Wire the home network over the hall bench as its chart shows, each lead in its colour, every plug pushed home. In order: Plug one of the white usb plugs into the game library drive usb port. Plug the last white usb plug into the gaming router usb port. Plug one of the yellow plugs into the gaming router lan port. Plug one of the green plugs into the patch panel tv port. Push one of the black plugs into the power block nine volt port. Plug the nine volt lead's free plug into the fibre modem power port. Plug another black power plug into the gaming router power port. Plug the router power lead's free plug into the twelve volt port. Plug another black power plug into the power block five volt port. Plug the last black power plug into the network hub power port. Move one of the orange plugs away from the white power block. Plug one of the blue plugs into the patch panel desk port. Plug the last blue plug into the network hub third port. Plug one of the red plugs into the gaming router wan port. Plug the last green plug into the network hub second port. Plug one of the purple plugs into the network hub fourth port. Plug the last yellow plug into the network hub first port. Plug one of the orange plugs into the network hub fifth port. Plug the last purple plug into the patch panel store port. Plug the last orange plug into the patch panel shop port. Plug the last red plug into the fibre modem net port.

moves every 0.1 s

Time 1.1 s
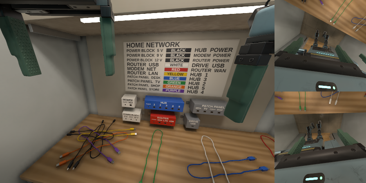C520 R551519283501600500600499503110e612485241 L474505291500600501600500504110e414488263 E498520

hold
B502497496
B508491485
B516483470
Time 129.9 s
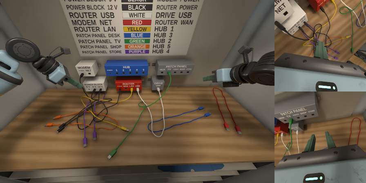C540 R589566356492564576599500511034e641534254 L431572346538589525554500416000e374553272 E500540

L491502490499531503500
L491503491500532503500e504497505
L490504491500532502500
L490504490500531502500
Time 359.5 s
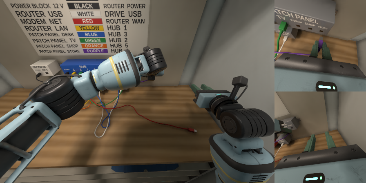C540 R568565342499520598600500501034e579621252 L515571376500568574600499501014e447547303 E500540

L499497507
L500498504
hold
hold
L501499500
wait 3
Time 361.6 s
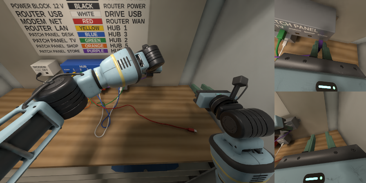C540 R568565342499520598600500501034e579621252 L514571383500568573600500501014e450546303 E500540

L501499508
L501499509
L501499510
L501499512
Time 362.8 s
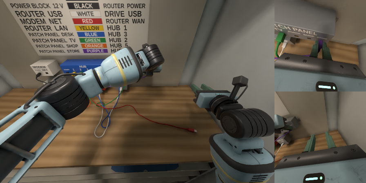C540 R568565342499520598600500501034e579621252 L514571384499568573600501501014e451546302 E500540

hold
hold
L499500500
L499497497
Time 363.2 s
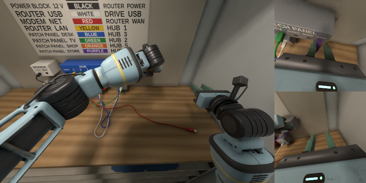C540 R568565342499520598600500501034e579621252 L514570384500567574600500500026e451546302 E500540

L499489490
L498481480500499500500
L493473470500498500500
L486471463500495500504e478486501
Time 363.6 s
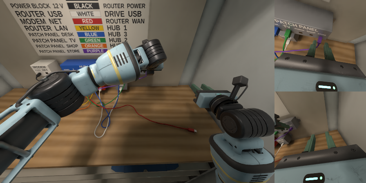C540 R568565342499520598600500501034e579621252 L513563376499567574600500502026e446543303 E500540

L474474458499492500500
L464478455499489500506
L457483456499486500500e470489499
L454487458498484500500e468475496
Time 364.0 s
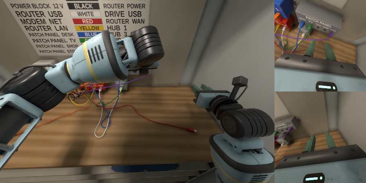C540 R568565342499520598600500501034e579621252 L500553357488567573599499517033e434539303 E500540

L451491460498483501500e466464492
L447494462499481501500e465457487
Re500500499 L445497464499479500500e465456482
L443499465498478500500e467456478
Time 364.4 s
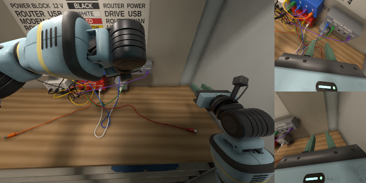C540 R568565342499520598600500501034e579621252 L478550340470567567591499542033e419522298 E500540

L443499466498478500500e468457474
L446499467498480500500e471460471
L453499470498482500500e476466472
L462500476498485500500e482474476
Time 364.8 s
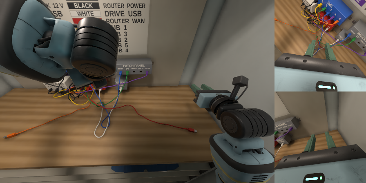C540 R568565342499520598600500501034e579621252 L456550326452569555575499566033e407505286 E500540

L472499482499488500500e487480481
L480500488499492500500e491486486
L490500494499496500500e496492492
hold
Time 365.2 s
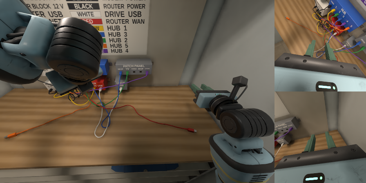C540 R568565342499520598600500501034e579621252 L447550320446569548567499575033e403499280 E500540

hold
hold
hold
L489505500500496500467
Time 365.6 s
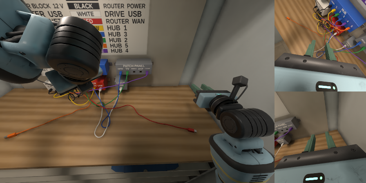C540 R568565342499520598600500501034e579621252 L447550320446569548566500575033e403499280 E500540

L477512500500491500500
L465518499500487500500
L456522499500484500500
L449526498500481499500e472518491
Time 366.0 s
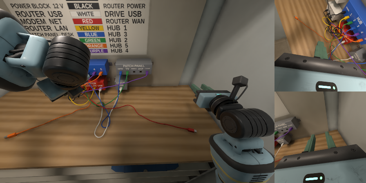C540 R568565342499520598600500501034e579621252 L430559320438570535549500587000e395505279 E500540

L446528498500480500500e471519489
L445528498500479500500e472520488
L445528498500479500500
L445528498500479500500
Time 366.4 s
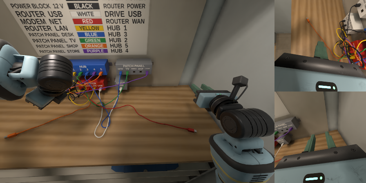C540 R568565342499520598600500501034e579621252 L407571318430570515520499598000e383514273 E500540

L445529497500479500500
L446528497500480500500e480520486
L447528497500480500500e484516487
L447528498500480500500
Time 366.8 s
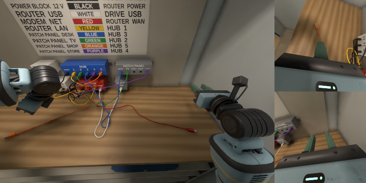C540 R568565342499520598600500501034e579621252 L384584316429570492489500599000e374523267 E500540

L447528498500480500500
L448529497500480499500
L450529497500481499500e493515495
L457527496501486500500e495512496
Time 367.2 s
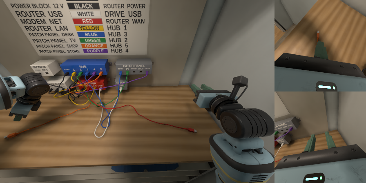C540 R568565342499520598600500501034e579621252 L362596315435571472461500592000e370531264 E500540

L466524494501491500534e496510496
L476521493e495510495
L484515495e495510494
L492509496e496507495
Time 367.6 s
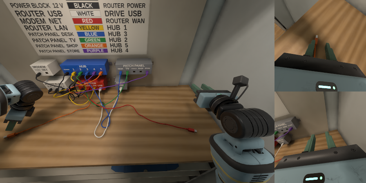C540 R568564342499520598600500501034e579621252 L352604312437571469456500590034e368535262 E500540

Le498503497
hold
hold
hold
hold
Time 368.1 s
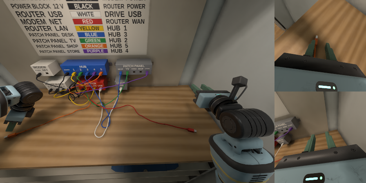C540 R568565342499520598600500501034e579621252 L352605312437571469456500590034e367536261 E500540

L500507497500497501500
L499514493500494501500
L499518491499494500500
L499517492499495500500
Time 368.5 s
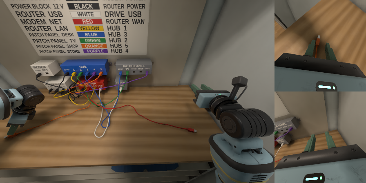C540 R568565342499520598600500501034e579621252 L352609309438571465450500587034e367538262 E500540

L499515494500496500500e499509499
L498512496e498511498
L498509497500499500500e499507499
L498507498
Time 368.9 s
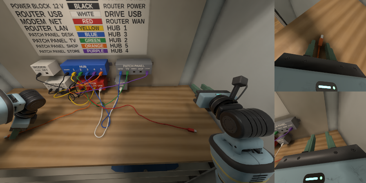C540 R568565342499520598600500501034e579621252 L351614307440570462447500585034e367542262 E500540

hold
hold
hold
L500501500500500500466
hold
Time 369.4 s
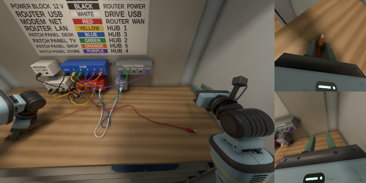C540 R568565342499520598600500501034e579621252 L351615307440570462447500585028e367542262 E500540

hold
hold
hold
hold
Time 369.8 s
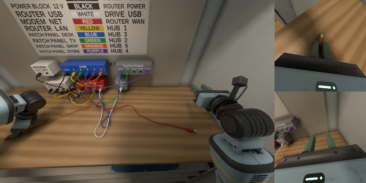C540 R568565342499520598600500501034e579621252 L351615307440570462447500585012e367542262 E500540

L504490502
L509479505501501499500
L516466508502502499500
L523458508502504499500
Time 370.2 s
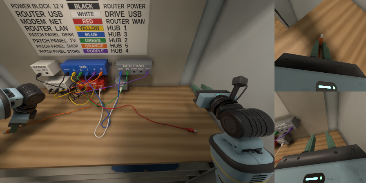C540 R568565342499520598600500501034e579621252 L356605309440572465449499586012e367539261 E500540

L530454510504509498500e499481496
L535454510506514496500
L540455510508518495500
L543458510509520494500
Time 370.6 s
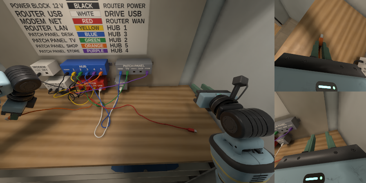C540 R568565342499520598600500501034e579621252 L372585314439578487470492595012e366532258 E500540

L546460511509522494500
L548462512509524493500e502485497
L551465514510526492500e502484497
L552469515511527492500e502487498
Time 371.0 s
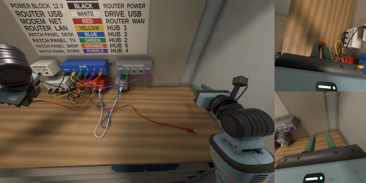C540 R568565342499520598600500501034e579621252 L390571319446583516499481598012e366526256 E500540

L553474515512528492500e502490498
L553478515512528491500e501493498
L554479515511528491500
L554481516511528490500
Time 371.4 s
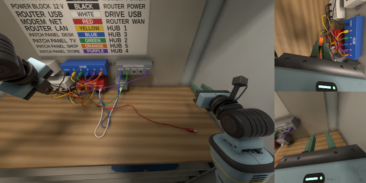C540 R568565342499520598600500501034e579621252 L416560327474582551539460583012e367522256 E500540

L556486517513527489500
L557488518515526488500e502501503
L559493520518524487500
L560497521520521485500
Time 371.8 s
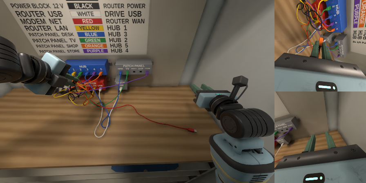C540 R568565342499520598600500501034e579621252 L440555335509568573555436553012e368523258 E500540

L561500521520519483500
L561501521519518481500e508517520
L562502520517517478500e510522525
L561502519515516476500e514531527
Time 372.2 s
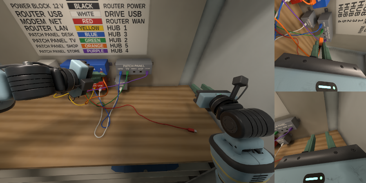C540 R568565342499520598600500501034e579621252 L463555343540543581546414523012e372530267 E500540

L554502517511515478500e515539527
L544501513508513481500e517544523
L532502510505509485500e514543516
L523503508503506488500e512537511
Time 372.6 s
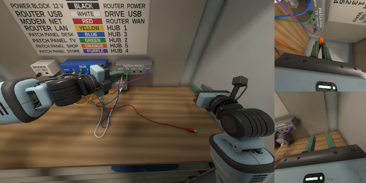C540 R568565342499520598600500501034e579621252 L484555349564517575521402504012e378547277 E500540

L512501505501503493500e507522506
L504502502
hold
hold
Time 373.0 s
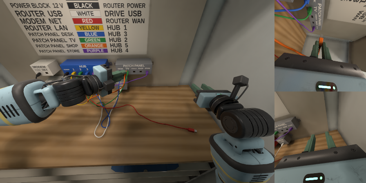C540 R568564342499520598600500501034e579621252 L486555350566514574518402503012e380552278 E500540

hold
hold
hold
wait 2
L508504506501501497500
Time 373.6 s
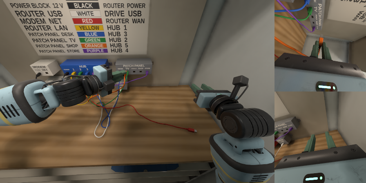C540 R568564342499520598600500501034e579621252 L486555350566514574518402503012e380552278 E500540

L516509513501501495500e517529510
L522512518501501494500e524541512
L524513520502501493500e529545510
L524515521502501492500e532544508
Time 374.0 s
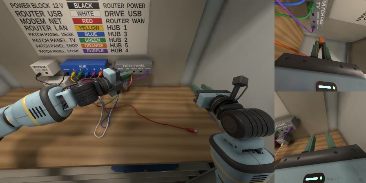C540 R568565342499520598600500501034e579621252 L495560357569507572510400501012e389567283 E500540

L523514520501501492500
L514509512
L505502503
hold
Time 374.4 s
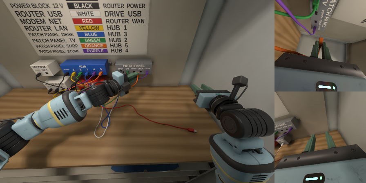C540 R568565342499520598600500501034e579621252 L501564362570502572503400500012e397576285 E500540

hold
hold
L501501501
L502501502500500499500
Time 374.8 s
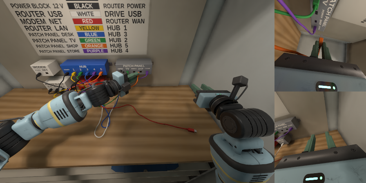C540 R568565342499520598600500501034e579621252 L501564362570502572503400500012e398576285 E500540

L503502503
L503503504
L503503504
L503503504500500499500
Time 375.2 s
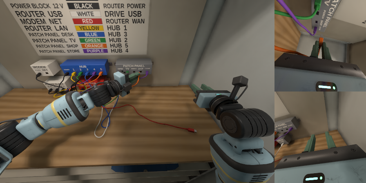C540 R568565342499520598600500501034e579621252 L502565364570501572502400500012e399577286 E500540

L503502504
L503503504
L503503504
L503503504500500499500
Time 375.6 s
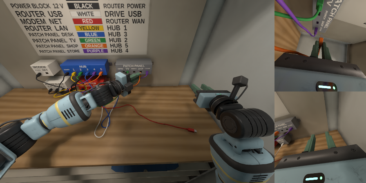C540 R568565342499520598600500501034e579621252 L503566365570501571501400500012e401579286 E500540

L503502504
L503503504
L503503504
L503503504
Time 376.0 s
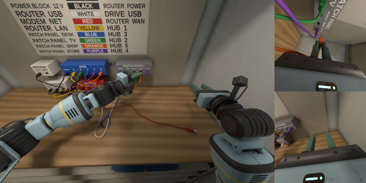C540 R568565342499520598600500501034e579621252 L505568367570500571500400500012e403580287 E500540

L503502504500500499500
L503502504
L502503505
L502503505
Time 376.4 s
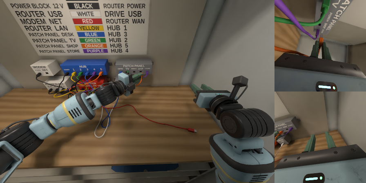C540 R568565342499520598600500501034e579621252 L506569369570499571500400500012e405581287 E500540

L502503504
L502503504
L502502504
L502501503
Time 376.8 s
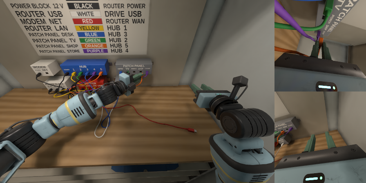C540 R568565342499520598600500501034e579621252 L507570371570499571500400500012e407581288 E500540

hold
hold
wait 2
L500500501499500500500
L499500503
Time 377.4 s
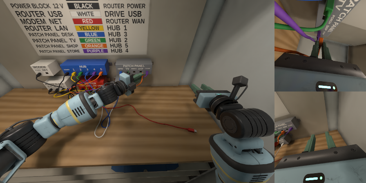C540 R568565342499520598600500501034e579621252 L507570372570500571500400500012e407581288 E500540

L499499505
L499499505
L499499505
L498499505
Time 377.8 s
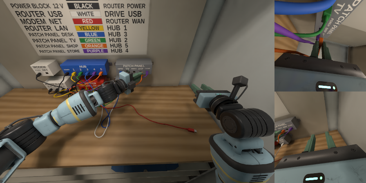C540 R568565342499520598600500501034e579621252 L506570374570500571500400500012e407579289 E500540

L499500504
L499502504
L499503503
L499505502
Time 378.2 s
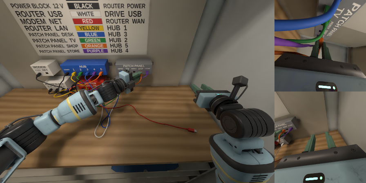C540 R568565342499520598600500501034e579621252 L505570375570500571500400500012e407579289 E500540

L500505502
L500504503
L500503504
L500502505
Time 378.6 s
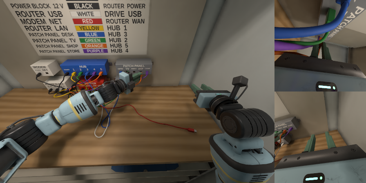C540 R568565342499520598600500501034e579621252 L505572377570500571500400500012e408580289 E500540

L500501506
L500501506
L501500506
L501500506
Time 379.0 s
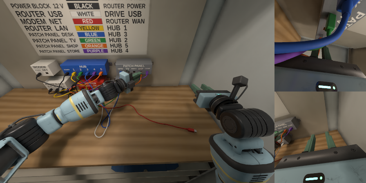C540 R568565342499520598600500501034e579621252 L505572379570500571500400500012e409579290 E500540

L500500506
L500500507
L500500508
L501500508
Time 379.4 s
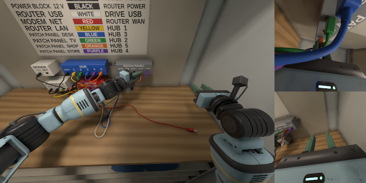C540 R568565342499520598600500501034e579621252 L505572381570500571500400501012e410578291 E500540

L501500509
L501500511
L501500513
L501502502500500500500
